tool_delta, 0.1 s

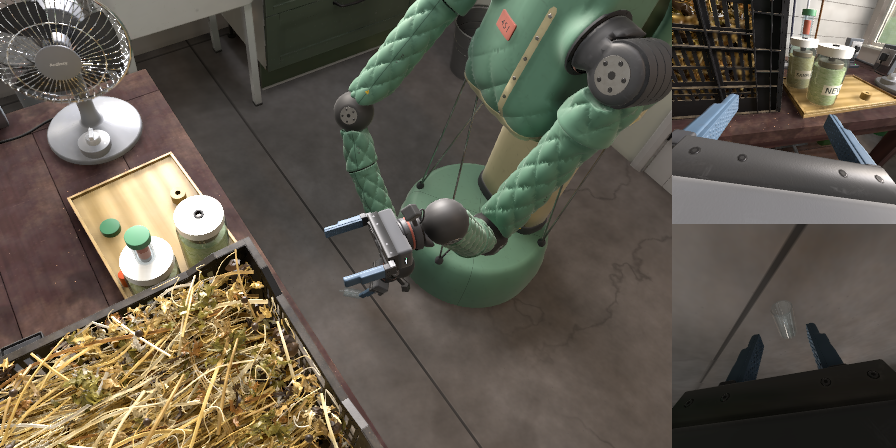R 205 1695 909, -46 88 7, -16 -1 -99, 56. L 64 875 532, -94 13 -31, -29 14 95, 110. Base. Camera 1771, 5 82 57, 100 -6 0

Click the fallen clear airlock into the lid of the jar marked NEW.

R499500506500500500499 L499500500500500500500 B500500500
